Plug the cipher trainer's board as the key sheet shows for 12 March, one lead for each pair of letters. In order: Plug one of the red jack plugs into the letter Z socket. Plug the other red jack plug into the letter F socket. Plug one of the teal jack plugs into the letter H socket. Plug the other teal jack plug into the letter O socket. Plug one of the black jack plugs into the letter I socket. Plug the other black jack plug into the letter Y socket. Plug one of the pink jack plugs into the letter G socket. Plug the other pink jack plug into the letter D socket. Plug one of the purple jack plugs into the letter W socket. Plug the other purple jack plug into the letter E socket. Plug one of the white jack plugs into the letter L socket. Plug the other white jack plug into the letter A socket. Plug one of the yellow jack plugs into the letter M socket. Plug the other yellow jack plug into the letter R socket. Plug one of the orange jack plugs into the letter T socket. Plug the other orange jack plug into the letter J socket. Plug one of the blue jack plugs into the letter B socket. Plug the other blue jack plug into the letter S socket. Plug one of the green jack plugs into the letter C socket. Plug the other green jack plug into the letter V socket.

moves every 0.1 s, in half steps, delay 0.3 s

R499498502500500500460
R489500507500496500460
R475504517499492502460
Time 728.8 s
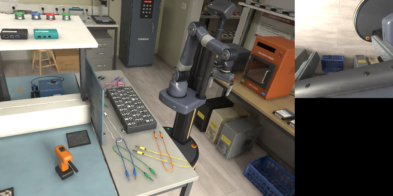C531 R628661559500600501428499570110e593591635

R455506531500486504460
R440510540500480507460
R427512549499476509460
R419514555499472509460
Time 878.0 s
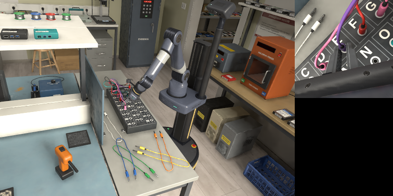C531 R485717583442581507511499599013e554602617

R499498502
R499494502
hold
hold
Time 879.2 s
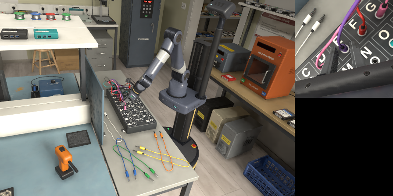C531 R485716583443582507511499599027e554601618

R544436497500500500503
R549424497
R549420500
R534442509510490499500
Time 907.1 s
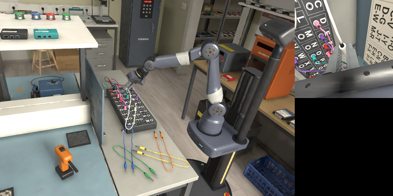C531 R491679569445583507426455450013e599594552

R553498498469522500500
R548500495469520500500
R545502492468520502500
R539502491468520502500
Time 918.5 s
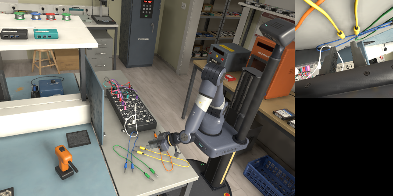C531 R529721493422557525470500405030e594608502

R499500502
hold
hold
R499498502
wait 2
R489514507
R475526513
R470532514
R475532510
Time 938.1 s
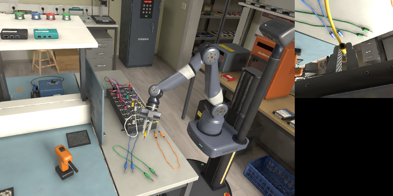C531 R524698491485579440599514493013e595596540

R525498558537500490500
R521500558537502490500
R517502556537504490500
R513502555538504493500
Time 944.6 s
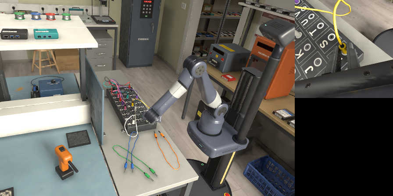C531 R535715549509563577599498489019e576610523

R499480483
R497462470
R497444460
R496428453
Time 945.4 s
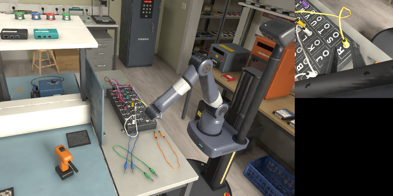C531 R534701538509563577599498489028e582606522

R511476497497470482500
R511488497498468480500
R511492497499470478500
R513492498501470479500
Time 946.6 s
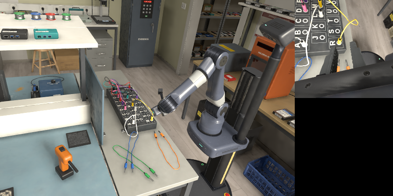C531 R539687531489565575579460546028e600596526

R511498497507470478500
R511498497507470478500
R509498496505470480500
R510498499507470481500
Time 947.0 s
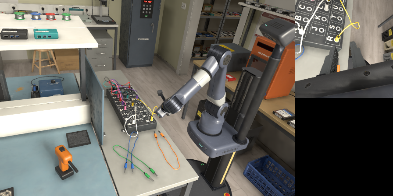C531 R541686530483565574559447561028e603595527

R510498499508472479500
R511498497508470479500
R509498496508470479500
R510498499508470479500
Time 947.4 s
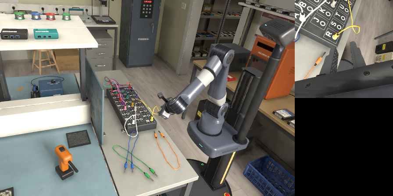C531 R544686530476565572535436568028e607593529

R508500498508470479500
R509500496507470481500
R509498496509470482500
R510498499510470480500
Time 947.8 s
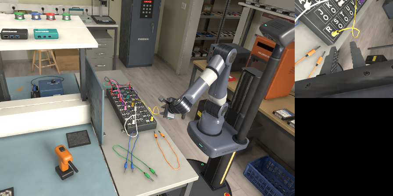C531 R546686529471565570509429570028e610592530

R508500498510470480500
R508498498512470481500
R508498498512470481500
R509500496512470481500
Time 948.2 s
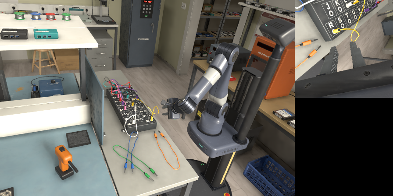C531 R547686528465565567482425564028e614591532

R509502496512472481500
R508502498513470482500
R507502497513470482500
R507504497513472482500
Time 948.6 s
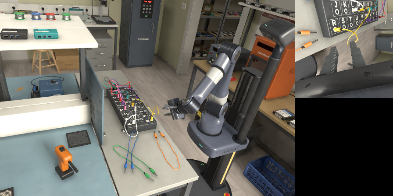C531 R549686527459565564458424550028e617591534

R507506497513472482500
R508508498513472482500
R509508496516472482500
R508510495516472482500
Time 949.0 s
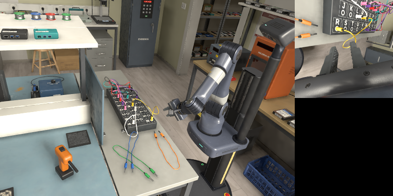C531 R551686526454565561438428531028e619590536

R507514497517472480500
R507516497519474481500
R507518497519474481500
R507522497519474481500
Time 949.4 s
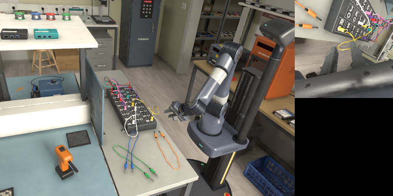C531 R552688525451565558426434511028e620590536

R507524497519476481500
R505528496520478479500
R505532496520478479500
R506536499523480479500
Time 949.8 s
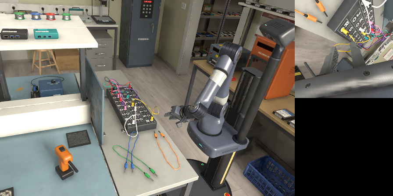C531 R554693524449564558416448484028e618590534

R506540499523482479500
R504548498524482477500
R504556498524484477500
R504562498524488477500
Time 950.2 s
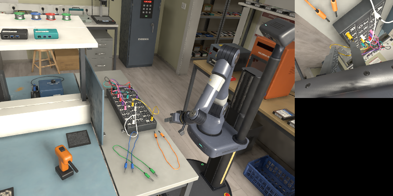C531 R555699523450563559413464466028e614592527

R501562498522492480500
R500558500518494486500
R502546501514498490500
R502530501507500493500
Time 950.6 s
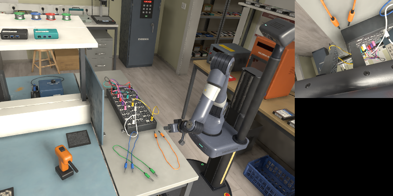C531 R556711522454561565414486452028e605599514

R501512503502500497500
hold
hold
R500498500
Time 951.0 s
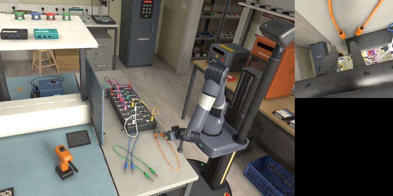C531 R556721522458558570414500449028e597607503

hold
R496506507
R489518521500498500500
R485528528
R486532527
R488528519
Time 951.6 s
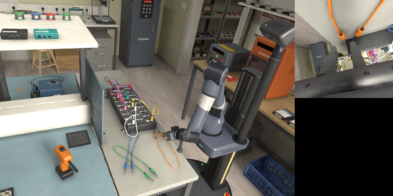C531 R555722523458558570414500449028e596607502

R493520512
R496514507
hold
R501502503
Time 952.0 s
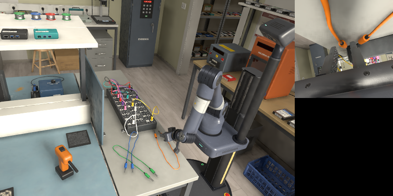C531 R553729528458557570415500448028e590612501

R501502503500500500473
hold
hold
hold
hold
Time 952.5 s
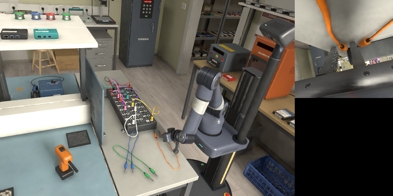C531 R552730528457557570415500448027e589613500

hold
R497492501496500502500
R497476501492500505500
R500452504490500508500
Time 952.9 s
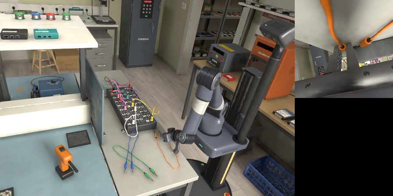C531 R553730528458557570414501448013e589613500

R500432504485502512500
R499416506481504516500
R497404508477506518500
R495398511473508516500
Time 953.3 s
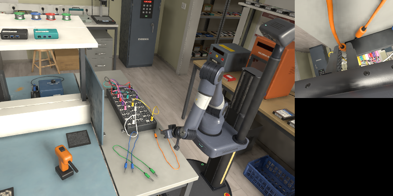C531 R552723529455559567415493448013e592608505

R494398517472512515500
R489400521473516514500
R484404525473518509500
R480412532474522500500
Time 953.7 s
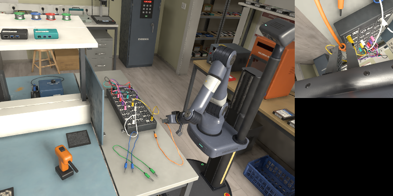C531 R551702530450565558414473456013e609594525

R477428537478524491500
R474450538480522483500
R474468538482518477500
R474480538481514474500
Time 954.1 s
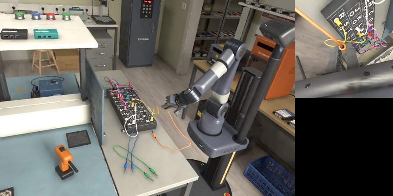C531 R548682536456574551410463476013e628589546

R476490539479510473500
R476496539479508473500
R475500536475504475500
R475502536472502478500
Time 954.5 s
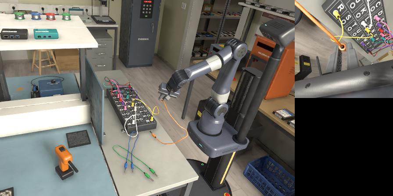C531 R543676544477588542403478493013e629589547

R477502537471500482500
R475502536469496485500
R475502536467494489500
R476506535466494493500
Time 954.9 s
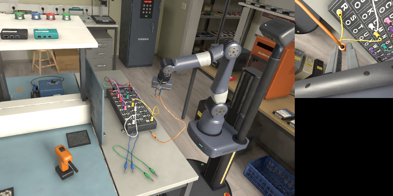C531 R538676553495597524400495499013e621589546

R479508534465492495500
R477512533464490497500
R477518533465490499500
R478526531466492502500
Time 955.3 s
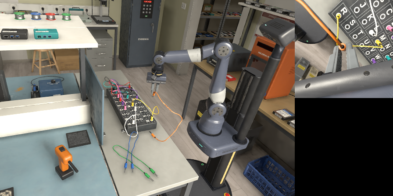C531 R532677560501600498400501495013e612590549

R482534529466492502500
R481548526464492501500
R482562524465492499500
R486572519469494497500
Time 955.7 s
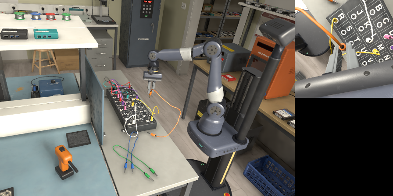C531 R528682567502596471401498489013e602593556

R492574514475498494500
R496564507485500490500
R501548503491500492500
R500530500496500495500
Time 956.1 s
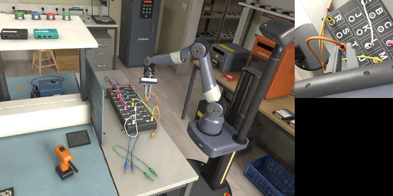C531 R524696572504586449401496484013e588601567

hold
R503502499
hold
hold
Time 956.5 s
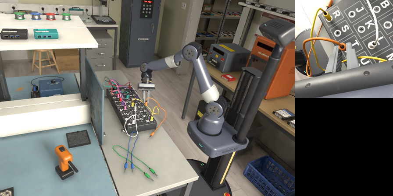C531 R524705573508582443401500485013e580608573

hold
hold
R499498497
hold
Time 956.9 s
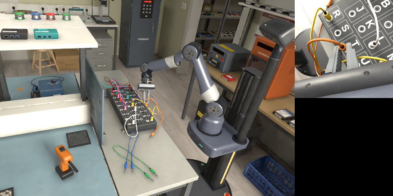C531 R524705573508582443401500485013e580608573

R501498498
hold
hold
hold
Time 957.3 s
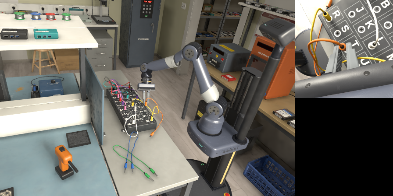C531 R524705572508582443401500485013e580608573

hold
hold
hold
hold
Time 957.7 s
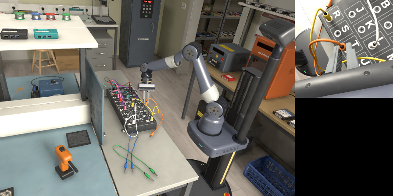C531 R524705572508582443401500485013e580608573

hold
R501504498497500501500
R502510497496500500500
R503512499
R503510499
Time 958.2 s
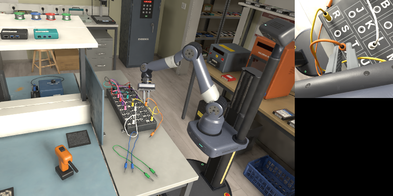C531 R524705572508582443401500485013e580608573

R501510498
R501512498
R500514500
R500514500
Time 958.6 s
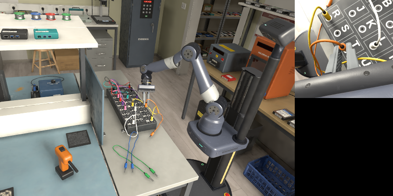C531 R524708572509581442401500485013e579609574

R500510500
hold
hold
R501508498
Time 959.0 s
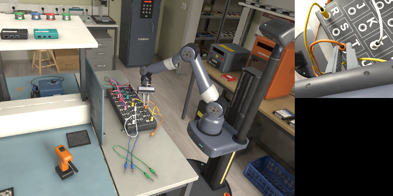C531 R524711572509581442401500485013e577610574

R501518498
R500524500
R501524498
R501526498
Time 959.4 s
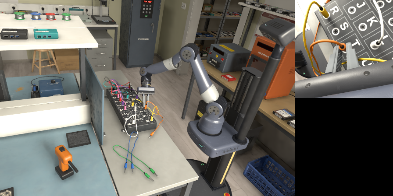C531 R524712572509581442401500485013e577611575

R501530498502500501500
R501524498
R501516498
hold
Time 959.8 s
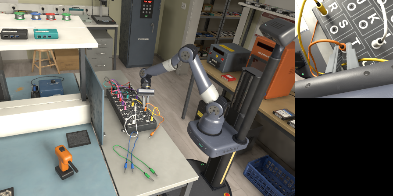C531 R524716572509580441401499485013e575612576

hold
R501508498
R501502498
R501496498
R500494500
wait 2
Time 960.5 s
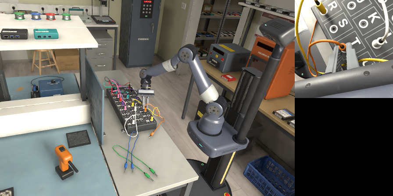C531 R524716572508580441401499485013e575613576

R500494500499500502514
hold
hold
hold
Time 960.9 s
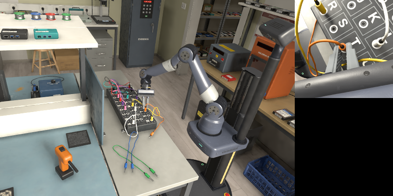C531 R524716572509581442401500485013e575612575

R501492506500500500503
R498480518
R497462531
R495446542
